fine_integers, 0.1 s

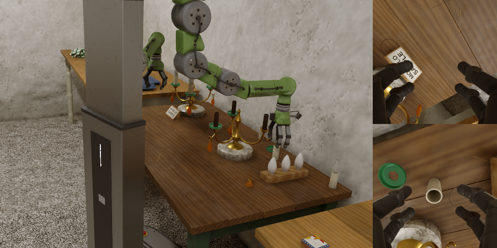R 518 -361 88, 0 0 -100, -57 -82 0, 64, tips 19 -40 147, 18 40 146, -18 40 146, -18 -40 146. L 440 407 188, 0 0 -100, -55 83 0, 63, tips 19 40 147, 18 -39 146, -18 -40 147, -18 40 146. Base. Camera -895 -1159 722, 67 66 -34, 71 -70 5
51800,-36070,8786,-29964,9386,20,6407,1856,-4020,14665,1842,3986,14637,-1842,3971,14639,-1842,-3976,14643,43990,40674,18800,9078,-30041,29,6336,1879,3989,14651,1842,-3947,14645,-1842,-3973,14655,-1842,3976,14642,0,0,0

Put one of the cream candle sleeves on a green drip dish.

51858,-36063,8239,-29961,9398,19,6273,1856,-3780,14665,1842,3752,14638,-1842,3734,14641,-1842,-3742,14644,44004,40672,18790,9079,-30045,37,6375,1879,3935,14649,1842,-3971,14646,-1842,-4004,14657,-1842,3929,14655,-28,-7,0
